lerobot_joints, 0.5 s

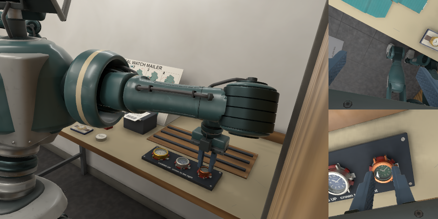R joints 64 107 -85 124 86 -70 33, 259 -461 47, 0 1 -100, -26 -96 -1, 27. L joints -19 120 30 125 -62 80 -135, 342 293 224, 0 0 -100, 0 -100 0, 110. Torso joints 371. Base. Camera -388 -502 486, 89 27 -37, 32 -95 7
{"right_j1.pos": 64.3, "right_j2.pos": 107.2, "right_j3.pos": -84.6, "right_j4.pos": 124.1, "right_j5.pos": 85.6, "right_j6.pos": -69.7, "right_j7.pos": 33.3, "right_grip.pos": 25, "left_j1.pos": -19.2, "left_j2.pos": 120.2, "left_j3.pos": 29.8, "left_j4.pos": 125.1, "left_j5.pos": -62.3, "left_j6.pos": 79.9, "left_j7.pos": -134.6, "left_grip.pos": 100, "t1.pos": 371.0, "forward.pos": 0.0, "left.pos": 0.0, "turn_left.pos": 0.0}

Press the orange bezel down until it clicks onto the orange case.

{"right_j1.pos": 63.3, "right_j2.pos": 106.3, "right_j3.pos": -86.0, "right_j4.pos": 123.3, "right_j5.pos": 84.5, "right_j6.pos": -67.7, "right_j7.pos": 33.5, "right_grip.pos": 25, "left_j1.pos": -19.4, "left_j2.pos": 120.6, "left_j3.pos": 29.9, "left_j4.pos": 124.9, "left_j5.pos": -62.1, "left_j6.pos": 79.8, "left_j7.pos": -134.5, "left_grip.pos": 100, "t1.pos": 370.9, "forward.pos": 0.1, "left.pos": 0.0, "turn_left.pos": 0.0}
